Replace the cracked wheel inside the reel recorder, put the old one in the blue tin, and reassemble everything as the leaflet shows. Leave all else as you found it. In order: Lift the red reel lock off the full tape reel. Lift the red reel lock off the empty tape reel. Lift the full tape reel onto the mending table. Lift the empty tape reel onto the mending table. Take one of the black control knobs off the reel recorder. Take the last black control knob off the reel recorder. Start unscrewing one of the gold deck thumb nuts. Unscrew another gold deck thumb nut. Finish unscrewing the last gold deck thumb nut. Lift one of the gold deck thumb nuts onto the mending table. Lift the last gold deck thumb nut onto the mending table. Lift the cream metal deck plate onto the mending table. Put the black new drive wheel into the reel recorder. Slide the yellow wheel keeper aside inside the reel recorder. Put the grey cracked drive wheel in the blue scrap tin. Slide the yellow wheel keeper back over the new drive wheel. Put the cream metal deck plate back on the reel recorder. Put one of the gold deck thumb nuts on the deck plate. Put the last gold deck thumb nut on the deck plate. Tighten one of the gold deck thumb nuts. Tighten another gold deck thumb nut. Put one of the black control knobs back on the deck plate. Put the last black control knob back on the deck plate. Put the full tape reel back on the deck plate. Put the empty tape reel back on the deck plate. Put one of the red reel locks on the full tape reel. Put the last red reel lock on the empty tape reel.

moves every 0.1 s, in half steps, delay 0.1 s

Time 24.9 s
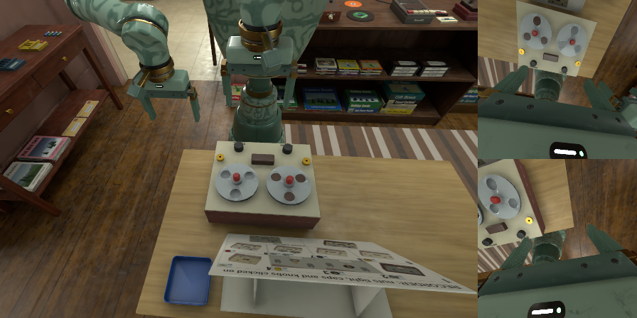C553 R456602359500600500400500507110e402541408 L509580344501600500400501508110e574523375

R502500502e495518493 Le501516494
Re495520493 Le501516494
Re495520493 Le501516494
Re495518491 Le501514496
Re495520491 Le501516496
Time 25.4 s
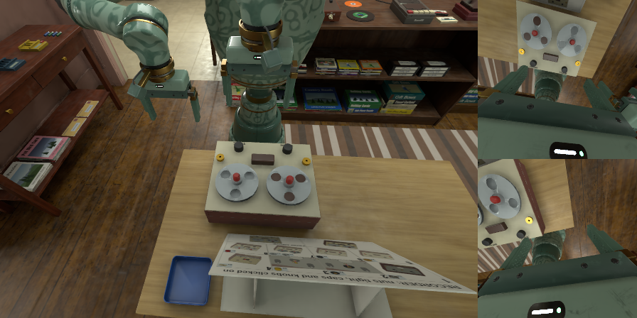C553 R456602359500600500400500507110e401546406 L509580344501600500400501508110e575528373

Re497520491 L502500502e501516496
R502500500e497516493 Le501514496
Re499512494 Le498510498
Re499512494 L500502502e498510498
Le496508497
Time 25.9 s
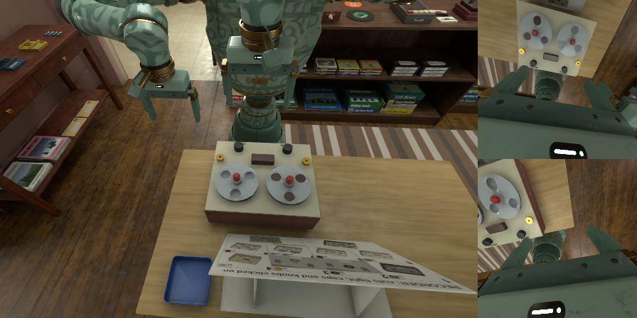C553 R457602359500600500400500507110e400550405 L509580344501600500400501508110e575531372

R500502500e499508496 Le498508498
Re498506498
R500502502
L500500500
hold
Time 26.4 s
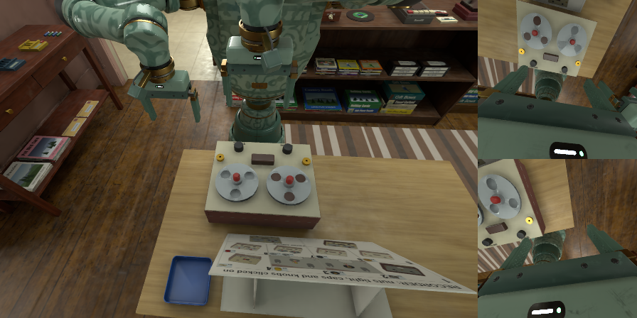C553 R456602359500600500400500507110e399552404 L509580344501600500400501508110e575532372

hold
hold
R518508489500500500460 L511520496500500500460
R541520474500500500460 L524542488500500500460
R564532458500498500460 L538568478500500500460
R578538448500500500467 L547584471500498502468
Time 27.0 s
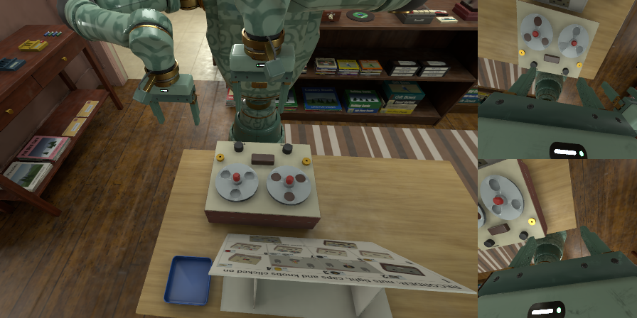C553 R462605355500600500400500507070e406554397 L512586342501600500400501508070e579538370

R584540445 L551590472
R586542445 L551590472
R584542445498498500500e589534452 L549590472
R582540447e592536459 L547586473
R568532455 L538570478
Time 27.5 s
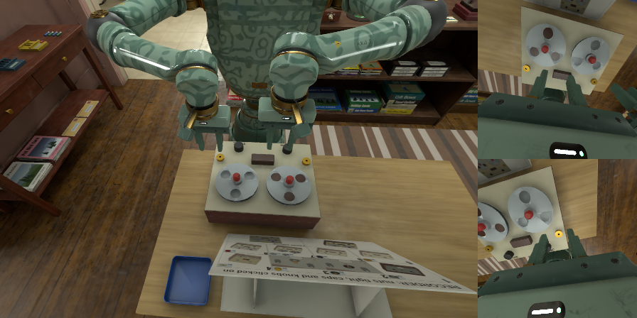C553 R485617340500600501400500507038e430561383 L526611334501600501400501508038e590555369

R548522467 L527550484
R525512486 L513526494
R507502497498500500500
R500498500
L500498500500498500500
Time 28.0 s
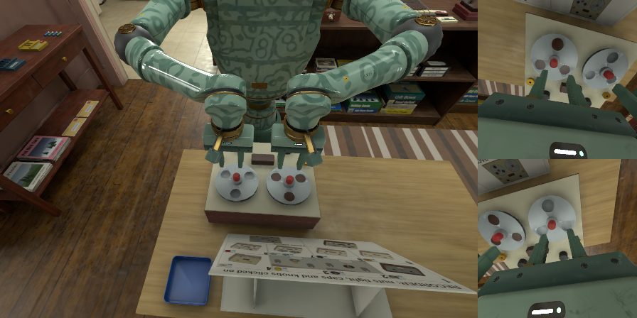C553 R493621334500600501400500507038e438564380 L531621331501600500400501508038e592559370

hold
R502502500 L502502500
R511516498 L509516497
R519534495 L515536492500500502500
R517552495 L513556494
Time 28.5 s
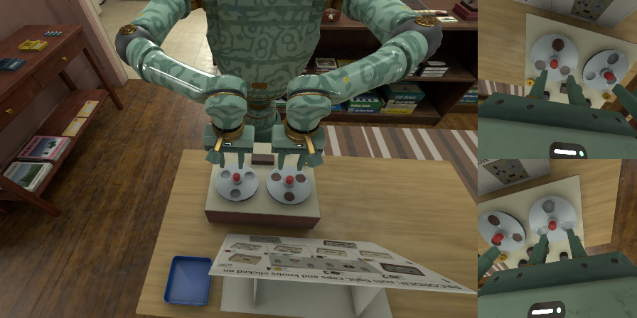C553 R495623334500600500400500506038e440566380 L532623331500600500400500507038e593562370

R509560497498500500500 L507566497
R502548498 L502552500
R500528500 L500528502
R500512502 L500512502
hold
